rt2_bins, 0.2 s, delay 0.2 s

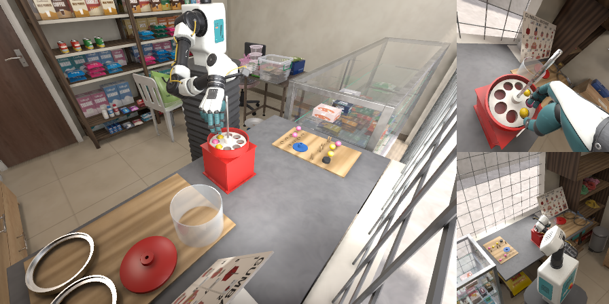R 459 -544 198, 9 1 -100, 29 -96 1, 28, tips 15 25 125, 24 68 126, 6 68 125, -9 41 65, -21 39 59. Base. Camera 863 -1052 584, -46 64 -61, 82 57 -3

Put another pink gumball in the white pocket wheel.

0 137 162 125 129 128 156 167 128 128 128 128 128 128 128 128 128 128 128 128 128 128 129 128 128 128
